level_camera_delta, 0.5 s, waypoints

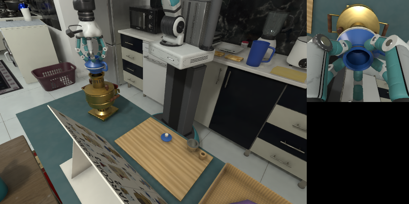R -259 259 708, 0 100 0, -23 0 97, 45, tips 0 -30 146, 29 -10 146, 18 25 146, -18 25 146, -29 -9 146. Base. Camera 1341, 2 57 82, 100 -3 0

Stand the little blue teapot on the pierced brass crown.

R499508500500500499485t500513494i481507490m488482490r511483491l520508490 B500500500
